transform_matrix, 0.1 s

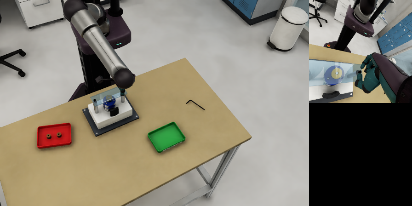R 506 -25 153, 0 0 -100, -92 40 0, 8, tips 18 31 106, 18 64 108, 7 44 74, -10 40 66, -21 39 60. Base. Camera 1347 -325 1255, -52 29 -80, 43 90 5
matrix: -0.402 -0.915 0.000 0.506 -0.915 0.402 -0.002 -0.025 0.002 -0.001 -1.000 0.153; gripper: 0.008; thumb: 0.018 0.031 0.106; index: 0.018 0.064 0.108; middle: 0.007 0.044 0.074; ring: -0.010 0.040 0.066; little: -0.021 0.039 0.060
base: 0.000 0.000 0.000

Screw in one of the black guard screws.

matrix: -0.402 -0.916 -0.001 0.506 -0.916 0.402 -0.007 -0.025 0.007 -0.002 -1.000 0.153; gripper: 0.006; thumb: 0.018 0.033 0.106; index: 0.018 0.061 0.108; middle: 0.006 0.044 0.074; little: -0.021 0.039 0.059
